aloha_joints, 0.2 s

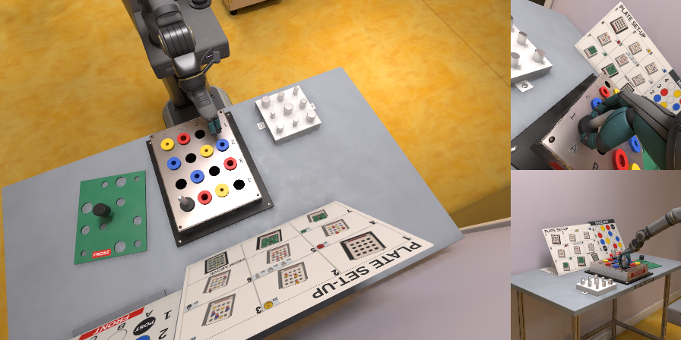R joints 2 13 3 110 -4 20 4, 537 15 73, 1 0 -100, 100 -1 1, 27, tips 13 20 104, 18 60 105, 3 59 105. Torso joints 493. Base. Camera 925 -18 660, -35 13 -93, 39 92 -1
[0.043, 0.227, 0.055, 1.923, -0.062, 0.341, 0.064, 0.34, 0.013, 0.020, 0.104, 0.018, 0.060, 0.105, 0.003, 0.059, 0.105, 0.493, 0.000, 0.000, 0.000]

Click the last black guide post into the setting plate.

[0.036, 0.247, 0.049, 1.936, -0.070, 0.309, 0.073, 0.16, 0.015, 0.039, 0.098, 0.017, 0.046, 0.101, 0.004, 0.053, 0.103, 0.493, 0.000, 0.000, 0.000]
